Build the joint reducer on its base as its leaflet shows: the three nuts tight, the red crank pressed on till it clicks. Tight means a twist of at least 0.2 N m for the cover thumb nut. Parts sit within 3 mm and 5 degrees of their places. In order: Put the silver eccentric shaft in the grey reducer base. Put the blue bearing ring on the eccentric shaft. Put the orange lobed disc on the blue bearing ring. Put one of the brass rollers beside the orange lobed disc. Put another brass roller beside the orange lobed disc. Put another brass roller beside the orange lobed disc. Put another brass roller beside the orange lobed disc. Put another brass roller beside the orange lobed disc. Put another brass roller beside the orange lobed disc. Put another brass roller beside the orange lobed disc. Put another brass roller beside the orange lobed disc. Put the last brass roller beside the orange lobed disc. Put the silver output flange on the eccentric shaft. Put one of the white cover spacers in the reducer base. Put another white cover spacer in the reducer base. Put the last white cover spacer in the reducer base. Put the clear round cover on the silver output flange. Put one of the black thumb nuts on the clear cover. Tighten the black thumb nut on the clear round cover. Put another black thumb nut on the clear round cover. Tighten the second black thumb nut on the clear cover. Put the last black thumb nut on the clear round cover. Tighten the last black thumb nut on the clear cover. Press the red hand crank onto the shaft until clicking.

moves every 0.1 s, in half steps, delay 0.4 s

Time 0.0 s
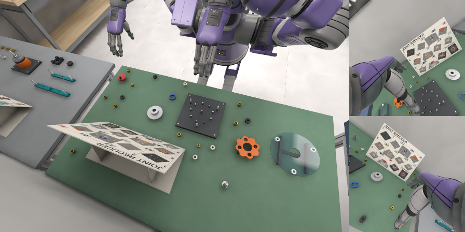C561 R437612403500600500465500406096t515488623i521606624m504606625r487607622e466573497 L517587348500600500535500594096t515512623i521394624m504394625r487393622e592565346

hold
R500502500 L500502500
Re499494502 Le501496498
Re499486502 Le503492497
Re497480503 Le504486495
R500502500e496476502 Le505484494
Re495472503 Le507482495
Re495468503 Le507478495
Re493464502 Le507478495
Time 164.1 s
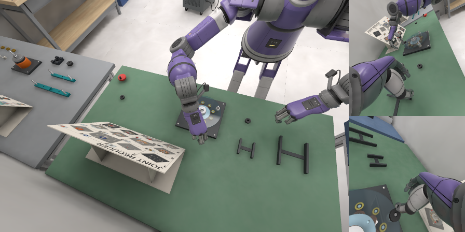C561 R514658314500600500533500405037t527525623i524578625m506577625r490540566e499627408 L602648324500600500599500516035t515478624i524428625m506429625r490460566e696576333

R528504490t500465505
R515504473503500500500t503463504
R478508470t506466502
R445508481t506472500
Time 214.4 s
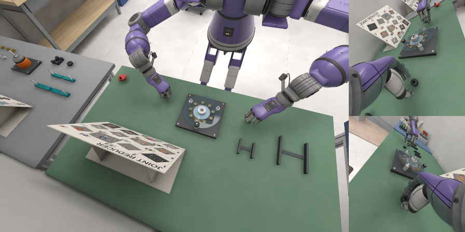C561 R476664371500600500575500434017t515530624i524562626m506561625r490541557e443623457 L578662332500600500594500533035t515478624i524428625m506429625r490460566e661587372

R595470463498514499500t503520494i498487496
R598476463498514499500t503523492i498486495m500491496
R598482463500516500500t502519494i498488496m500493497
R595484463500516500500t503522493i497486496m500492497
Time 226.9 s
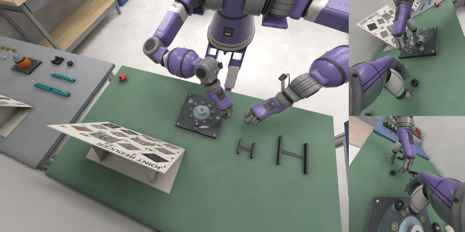C561 R541659341500600499563500423034t509528622i524577626m506577625r490540566e468624406 L577662332500600500594500533035t515478624i524428625m506429625r490460566e661588372

R465498451t505518500
R453498483t499519500e473488513
R465498520t489518501
R484500528t484514501
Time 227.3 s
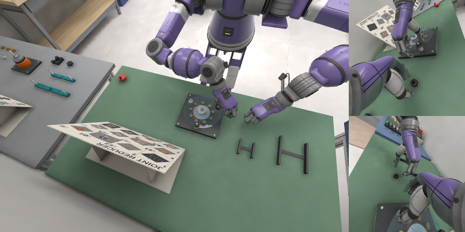C561 R548659342499600501564501423063t516499624i524577626m506577625r490540566e473624403 L577662332500600500594500533035t515478624i524428625m506429625r490460566e661588372

R500500521t482506501
R514500512t482502500
R523500501t484499500
R530500484t482499499
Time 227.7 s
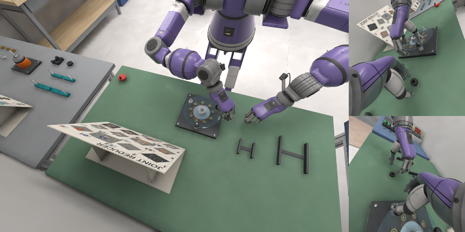C561 R543659340500600500563500422044t538518623i524577626m506578625r490540566e470623405 L578662332500600500594500533035t515478624i524428625m506429625r490460566e661588372

R524498466t482500499
R491498452t484502498
R454498452t485501499
R450502491t490496499
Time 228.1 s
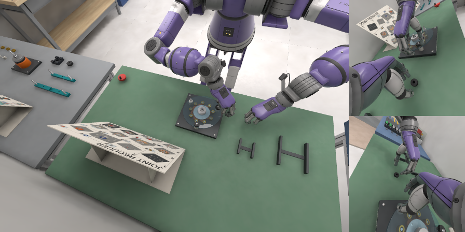C561 R546659344500600500563500423042t522521624i524577626m506578625r490540566e470624405 L578662332500600500594500533035t515478624i524428625m506429625r490460566e661588372

R474500530t506495501
R499500541t511496502
R514498530
R522500517t506499501
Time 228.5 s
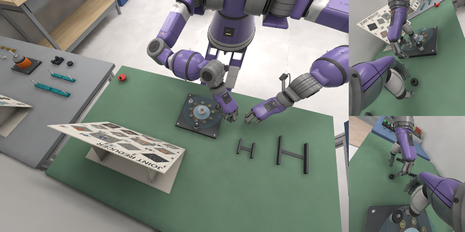C561 R546659337500600500563501423040t508522623i524577626m506578625r490540566e473623402 L578662332500600500594500533035t515478624i524428625m506429625r490460566e661588372

R532502509t508501500
R539500492t510504500
R539500473t511509500e532492472
R518498452t507515500
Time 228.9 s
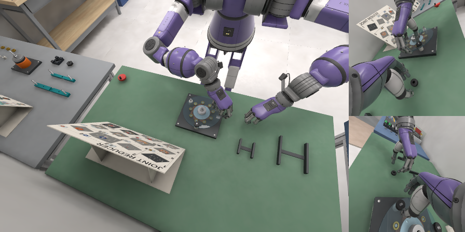C561 R542659343500600499564500423047t508515624i524577626m506578625r490540566e468624406 L578662332500600500594500533035t515478624i524428625m506429625r490460566e661588372

R487498444t500517500
R457500468t496510499
R448500502t495500500
R464500530t495496500
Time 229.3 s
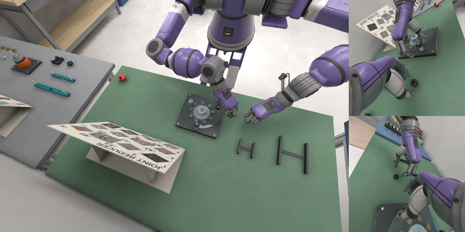C561 R547659343500600501564501423058t517504624i524577626m506578625r490540566e473624403 L577662332500600500594500533035t515478624i524428625m506429625r490460566e661587372

R493500539
R510500535t498497500
R516500527t501498500
R514500517t505497501
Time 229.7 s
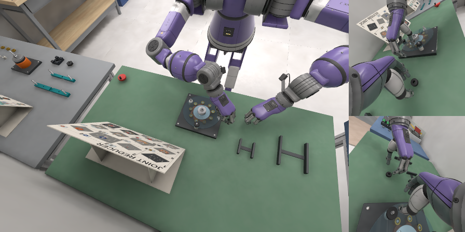C561 R542659336500600500564500423041t519522624i524577626m506578625r490540566e471622403 L578662332500600500594500533035t515478624i524428625m506429625r490460566e661587372

Rt509497501
Rt510499501
Rt508502500
R506502500t507504500
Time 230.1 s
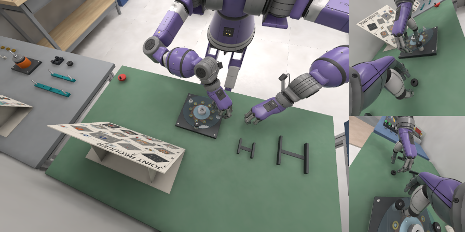C561 R541659342500600499564500423044t509519624i524577626m506578625r490540566e468624407 L578662332500600500594500533035t515478624i524428625m506429625r490460566e661587372

R517500502
R530500502t504506500
R536500486t501508500
R529500467t499509500
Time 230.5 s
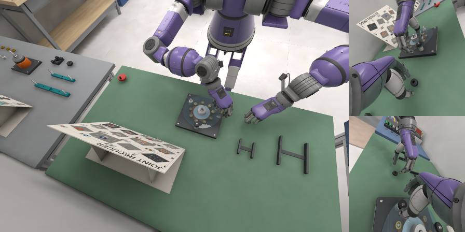C561 R542659343500600500564500423051t514512625i524577626m506578625r490540566e468624407 L578662332500600500594500533035t515478624i524428625m506429625r490460566e661587372

R494500455t496507499
R457500458t495504499
R453500493t494500500
R471500530t495497500e465498525
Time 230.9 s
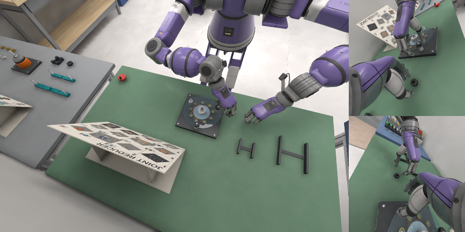C561 R547659343500600500564500423049t521513625i524577626m506578625r490540566e472625404 L578662332500600500594500533035t515478624i524428625m506429625r490460566e661587372

R496500541t498496500
R511502533t501492501
R514500520t505492501
Rt509495501
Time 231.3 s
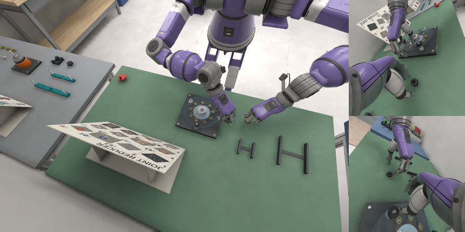C561 R543659336500600500563500423041t518521624i524577626m506578625r490540566e471623404 L578662332500600500594500533035t515478624i524428625m506429625r490460566e661587372

Rt511498501
Rt507502500
R504500501t506503500
R516500503t505505500
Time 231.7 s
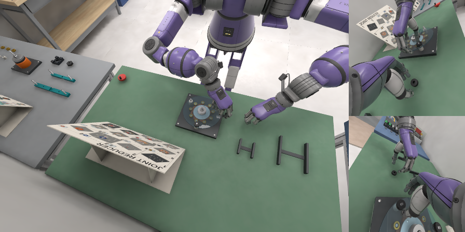C561 R542659342500600499564500423045t507518623i524577626m506578625r490540566e468624406 L577662332500600500594500533035t515478624i524428625m506429625r490460566e661587372

R528500501t503506500
R534500485t501507500
R529500467t499509500
R494500455t496508500
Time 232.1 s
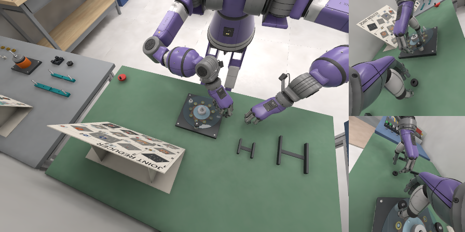C561 R542659343500600500564500423052t517511624i524577626m506578625r490540566e468624406 L578662332500600500594500533035t515478624i524428625m506429625r490460566e661587372

R456500459t494506500
R451500495t494501500
R473500532t496497500
R497500540t498496500
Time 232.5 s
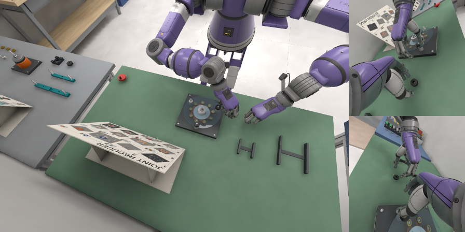C561 R549659341500600500564500423048t522515625i524577626m506578625r490540566e473624403 L578662332500600500594500533035t515478624i524428625m506429625r490460566e661587372

R511502533t502492500
R513502522t506491501
Rt509495501
Rt511498501
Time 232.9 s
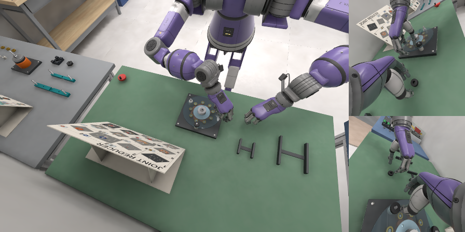C561 R542659338500600500564500423040t515522624i524577626m506578625r490540566e469623405 L577662332500600500594500533035t515478624i524428625m506429625r490460566e661587372

Rt507502500
R504500501t506503500
R516500503t505505500
R528500501t503506499
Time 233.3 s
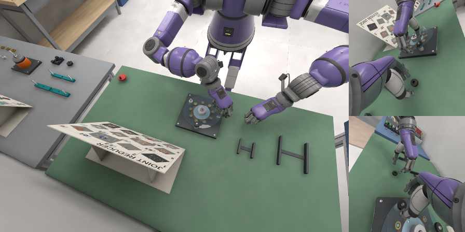C561 R542659343500600500564500423049t510513624i524577626m506578625r490540566e468624407 L577662332500600500594500533035t515478624i524428625m506429625r490460566e661587372

R534500485t500507499
R527500468t498509499
R491500455e510486485
R457500458t495505500e487482500
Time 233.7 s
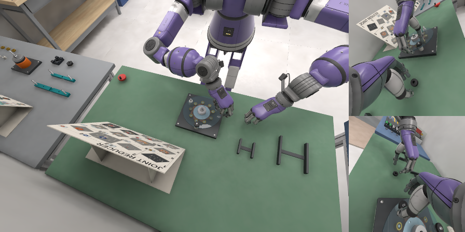C561 R544659344500600500564500423052t519511625i524577626m506578625r490540566e469625406 L578662332500600500594500533035t515478624i524428625m506429625r490460566e661587372

R451500492t494500500
R471502530t495497501
R496500541t498496501
R511502533t501493501
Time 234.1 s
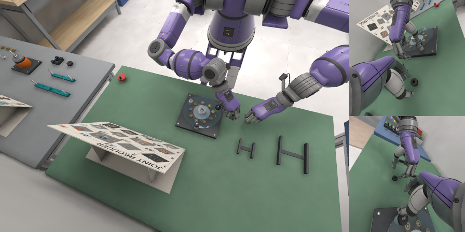C561 R548659339500600500564500423043t521520624i524577626m506578625r490540566e474624402 L578662332500600500594500533035t515478624i524428625m506429625r490460566e661587372

R513500519t505494501
R509500511t509496501
Rt510499501
Rt507502500
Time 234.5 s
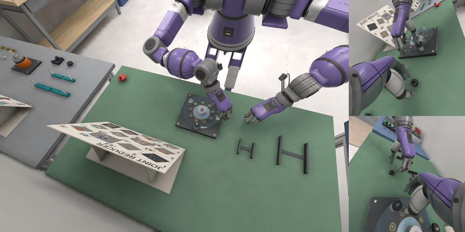C561 R541659341500600500564500423042t511520624i524577626m506578625r490540566e468623406 L577662332500600500594500533035t515478624i524428625m506429625r490460566e661587372

R506500500t506504500
R517500502t505505499
R528500501t503507499
R534500485t501508499
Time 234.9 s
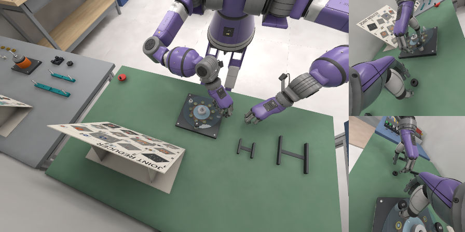C561 R542659343500600500564500423051t513512625i524577626m506578625r490540566e468624407 L578662332500600500594500533035t515478624i524428625m506429625r490460566e661587372

R530498468t500509499
R494498455t497509500
R457500458t495506500
R453502493t493501500
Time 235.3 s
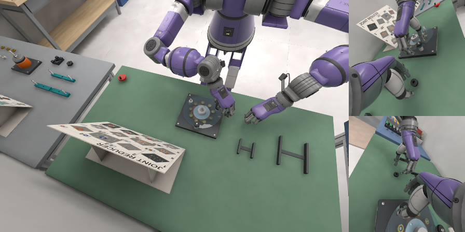C561 R544659344500600500564500423052t519511625i524577626m506578625r490540566e470624405 L578662332500600500594500533035t515478624i524428625m506429625r490460566e661587372

R471500530t495497500
R496500541t498495500
R511502533t501492501
R513502522t506491502
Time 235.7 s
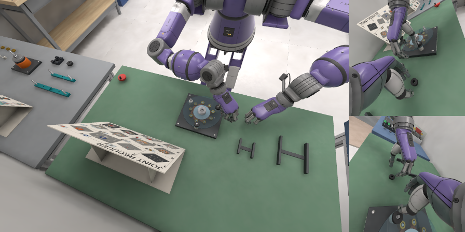C561 R545659337500600500564500423041t519522624i524577626m506578625r490540566e473623402 L578662332500600500594500533035t515478624i524428625m506429625r490460566e661587372

Rt509495501
Rt509499501
Rt506501500
R502500501t503501500i500496500m500497500
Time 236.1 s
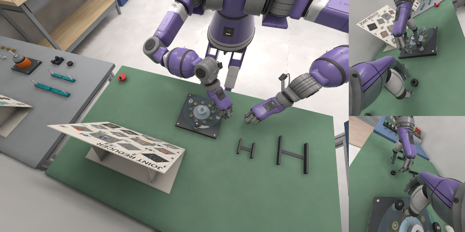C561 R541659342500600499564500423044t508518623i524577626m506578625r490540566e468624407 L577662332500600500594500533035t515478624i524428625m506429625r490460566e661587372

R491500513t500501500i500495500m500495500
R481500526i500494500m500495500
R482502521i500495500m500495500
Rt499506499i500497499m500498499
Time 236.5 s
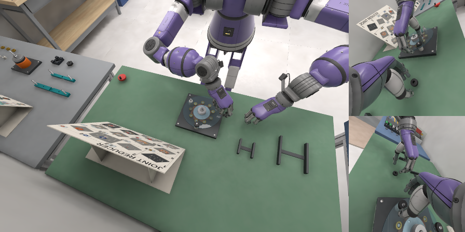C561 R542659344500600500564500423052t516511625i524577626m506578625r490540566e468624407 L578662332500600500594500533035t515478624i524428625m506429625r490460566e661587372

R498502499t500518498i499493498m500494498r500500498
Rt499505500i500494500m500496500r499500500
Rt500504500i500497500r500500501
Rt500502501i500498501m500498501r500500501
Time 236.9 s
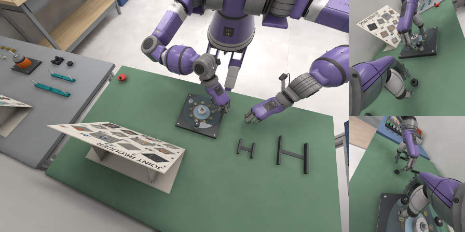C561 R540659347500600500564500423045t516512625i524571626m506572625r490540566e465625410 L578662332500600500594500533035t515478624i524428625m506429625r490460566e661587372

Ri500496500m500496500
Rt500504500i500501500m500496500
Rt500506500i500501500m500496501
Rt500506500m500501500
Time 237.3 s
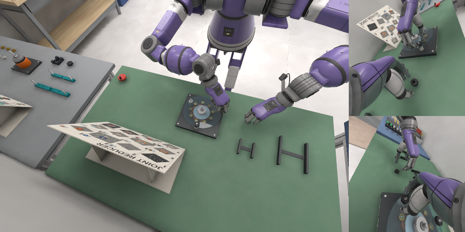C561 R540659347500600500564500423030t515522624i524565625m506567625r490540566e465625410 L578662332500600500594500533035t515478624i524428625m506429625r490460566e661587372

Rt500506500
Rt500506500
Rt500506500
Rt500506500
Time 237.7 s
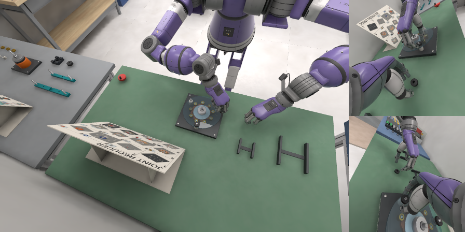C561 R540659347500600500564500423026t515524625i524565625m506564625r490540566e465625410 L578662332500600500594500533035t515478624i524428625m506429625r490460566e661587372

Rt500511497i499494499m500496499r500500499
Rt502523491i498488496m500489496r500500497
Rt504534484i498482494m499484493
Rt504534484r500500497
R500502500498508499500t504535484i498483494m499485493r500500497e497498500
R501502498498518499500
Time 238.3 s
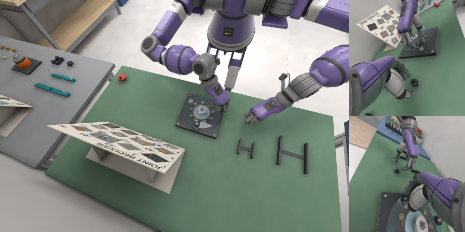C561 R539659347500600500564500423019t515531625i524565626m506565625r490540566e465625410 L578662332500600500594500533035t515478624i524428625m506429625r490460566e661587372

R501502498500530500500r500500497
R503502500500542500500t506534484r500501497
R501502498500548500500
R501502498500548500500t509533485i496483494r500501497
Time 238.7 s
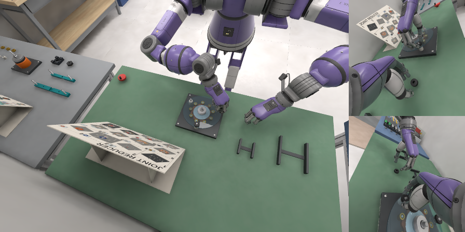C561 R539659347500600500561500421016t514533624i525564625m505564625r490540562e465625410 L578662332500600500594500533035t515478624i524428625m506429625r490460566e661588372

R501502498499548502500
R500500497499544502500
R500500497500530500500t512533484m500485493r500501499
hold
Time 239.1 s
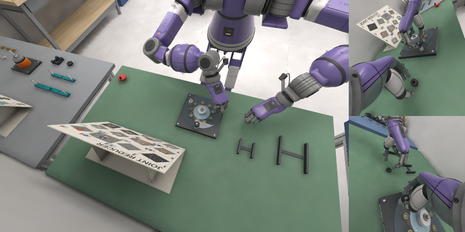C561 R540659348500600500535500406015t512533624i525563625m505563624r490541558e467627409 L578662332500600500594500533035t515478624i524428625m506429625r490460566e661588372

R497500497t515533484r500502499
hold
R497500497499504502500
R497500497500520500500
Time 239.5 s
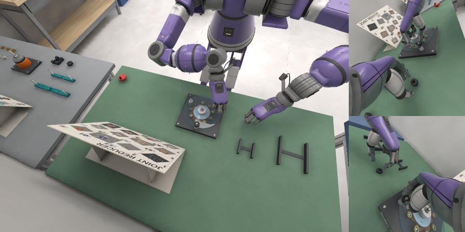C561 R540659348500600500510500401014t509534623i525561625m505563624r490542556e472630407 L578662332500600500594500533035t515478624i524428625m506429625r490460566e661588372

R497502497500538500500t514533484i495484493e526504485
R498502496500548500500
R497500497500550503500
R495502496502550501500e540504479
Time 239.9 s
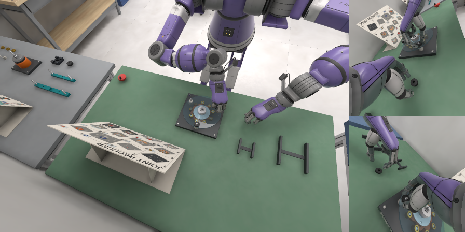C561 R540659348500600500508500400014t511534624i525562625m505563624r490544556e473630407 L578662332500600500594500533035t515478624i524428625m506429625r490460566e661588372

R494502498500546500500e528488477
R494500498499530502500t515534484i497484494
hold
R493500499
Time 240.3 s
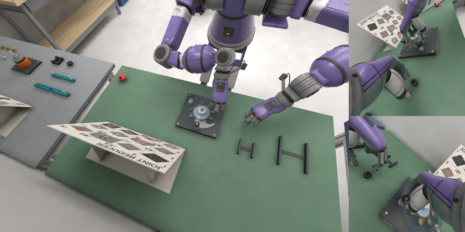C561 R541659348500600500475500403015t512533624i524562625m505564624r490544556e479632404 L578662332500600500594500533035t515478624i524428625m506429625r490460566e661587372

R493500499500504500500
R493500499500506500500
R494500498500520500500t516534483i496483493m500484493e508488488
R494502498502532501500e517480478
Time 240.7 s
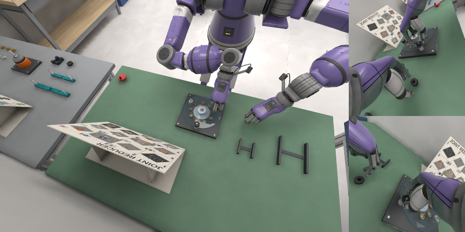C561 R541659347500600500460500408014t511533624i524562625m505564624r490544556e483631401 L578662332500600500594500533035t515478624i524428625m506429625r490460566e661587372

R496500499502540501500e519474474
R496500499500542500500e516456469
R496500499500542500500e510434464
R493500499502538501500e512432465
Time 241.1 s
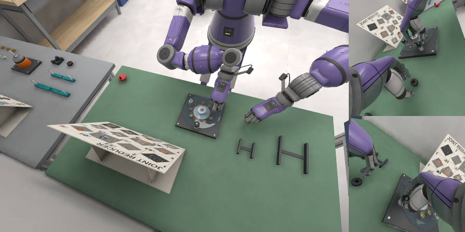C561 R540659348501600500453500412015t515533624i525562625m505563624r490544556e484630400 L578662332500600500594500533035t515478624i524428625m506429625r490460566e661587372

R493500499502526501500
Re504484493
hold
hold
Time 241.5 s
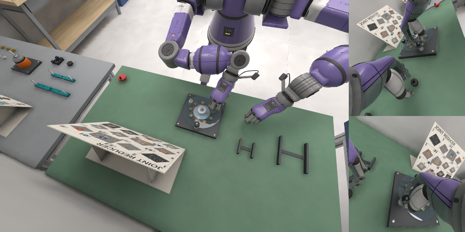C561 R541659347501600500431500428015t515533624i525562625m505563624r490544556e487621393 L578662332500600500594500533035t515478624i524428625m506429625r490460566e661587372

Rt510527489i497487495m501488495
Rt504509498i499496499m500496499
Rt500499500i500501500m499500500
Rt500499500i499502500m499501500
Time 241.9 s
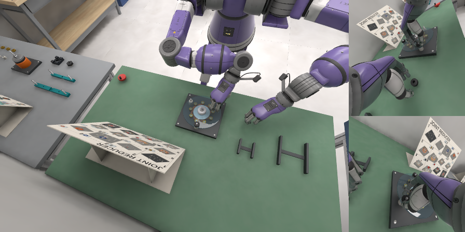C561 R541659347501600500426500432015t515533624i525562625m505563624r490544556e489615391 L578662332500600500594500533035t515478624i524428625m506429625r490460566e661587372

Rt501499499i499502500m500502500
Rt501500499i500502500m500503500
Rt500495499i500505500m500506500r500499502
Rt500490499i500511500m501509500r500499505
Rt500490500i499512500m501507500r500499505
Rt500496500i499510500m502503500r500499505
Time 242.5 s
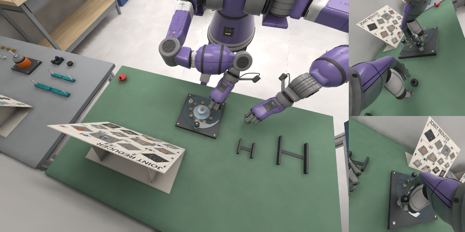C561 R540659347500600500425500434021t515528624i525564625m504565625r490544556e488615391 L578662332500600500594500533035t515478624i524428625m506429625r490460566e661587372

Rt500500501m501500501r500499505
Ri499499501r500499504
Ri500497501r500499503
Rt500501500i500495500r500499502
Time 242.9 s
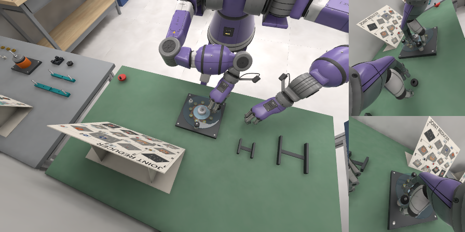C561 R540659347500600500425500434040t515519624i524575625m505573625r490542560e488615391 L578662332500600500594500533035t515478624i524428625m506429625r490460566e661587372

Ri500495500
hold
R500500500i500499500
R500494500e497484495 L499502502
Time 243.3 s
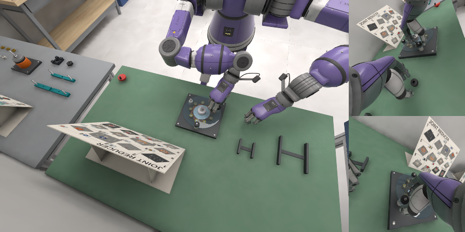C561 R540659347500600500425500434040t515520625i524576626m506573625r490541565e488615391 L578662332500600500594500533035t515478624i524428625m506429625r490460566e661587372

R499478502m501500500e492464491 L489512506
R492462503500498500500t500497500i500503500m500503500e487450491 L480524511t500497500i500503500m500503500
R470460514500492500500t500492500i500508500m500508500e459448504 L484534510t500495500i500505500m500505500
R444470525500488500500t500489500i500511500m500510500e431462522 L493534505t500495500i500505500
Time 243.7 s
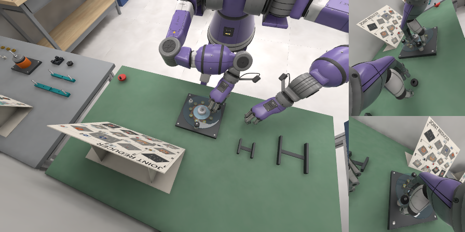C561 R540659347500600500425500434037t515521624i524572625m506573626r490540566e488615391 L578662332500600500594500533035t515478624i524428625m506429625r490460566e661587372

R422484535500482500500i500508500e410478543 L499522502t500495500i500505500m500505500
R408492542500478500500e394486564 Lt500495500i500505500m500505500
R404498544500478500500e395486578 Lt500496500i500505500m500505500
R400502545503478500500e396488593 L500500500498498499500t500501500i500506500m501500500e503506503
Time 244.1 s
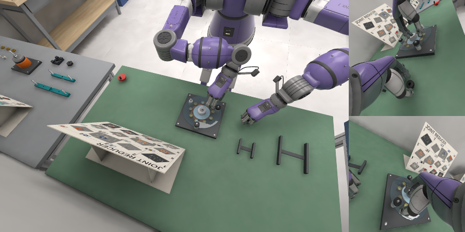C561 R537653349500600500427500432043t515518624i524576625m506576626r490540566e484606390 L575667333500600500594500533030t515476624i524431625m506431625r490460566e659588370

R400504545503478500500e404486605 Lt500496499i499502499m500502499
R403506545500478500500e411484618 L502500501500500500500t501485496i499506498m500507497r500500498
R400504545500476500500 Lt503475492i498509497m499511496r500500497
R400504545500476500500 Lt502481494i499508498m500509497
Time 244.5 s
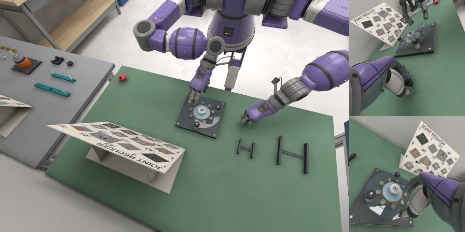C561 R516651358500600499440500420059t515510624i524583625m507583626r490540566e463602402 L575669334500600500594500533020t515472625i524437626m506436626r490460566e658589369

R403504545500478500500 Li499508497m500510496r500500497
R403504545500478500500 Li499509497r500500497
R403504545500478500500 Li498509497
R400504545500476500500 Lr500500497
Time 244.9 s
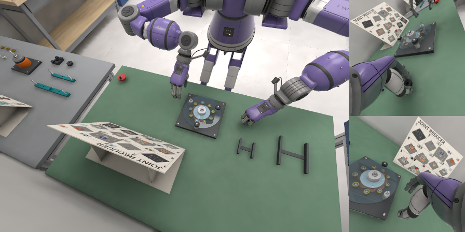C561 R498651366500600500452500412059t515510624i524584625m507583626r490540566e444599427 L575669334500600500594500533017t515470624i524438625m506437625r490460564e658590370

R398504544500476500500
R401504544500478500500
R400504545500478500500 Lr500499498
R400504545500476500500
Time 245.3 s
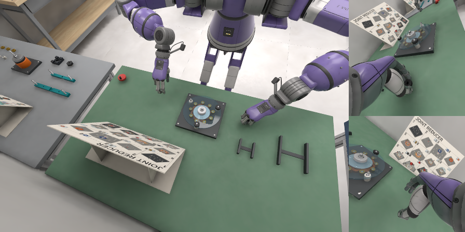C561 R477652376500600500468500405059t515510624i524584625m507583626r490540566e436596458 L575669334500600500594500533017t515469624i524438625m507436625r490460561e658590370

R403504545500476500500
R400504545500476500500 Lr500499499
R404504544500476500500e510500528
R404504544502476501500e506504518
